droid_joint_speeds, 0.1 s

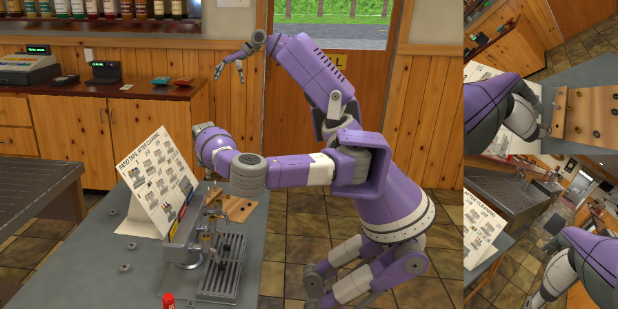R joints 17 116 36 74 119 -71 -6, 523 -453 424, 12 7 -99, 98 12 12, 96, tips 15 -12 123, 21 106 124, 4 106 125, -13 107 122. L joints 124 31 -88 93 101 -57 -15, 539 -12 174, 0 0 -100, -28 96 0, 11, tips 15 -29 125, 16 -65 126, 7 -44 74, -10 -40 66. Torso joints 353. Base. Camera 283 1213 789, 12 -91 -40, -99 -14 0

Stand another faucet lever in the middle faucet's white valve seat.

[0.04, 0.05, 0.03, -0.07, 0.04, -0.06, -0.02, 0.00, 0.000, 0.000, 0.000, 0.000, 0.000, 0.000, 0.000, 0.000, 0.000, 0.000, 0.000, 0.000, -0.16, -0.73, -0.03, -0.77, 0.12, -0.04, -0.68, 0.89, 0.000, 0.000, 0.000, 0.000, 0.000, 0.000, 0.000, 0.000, 0.000, 0.000, 0.000, 0.000, -0.032, 0.000, 0.000, 0.00]
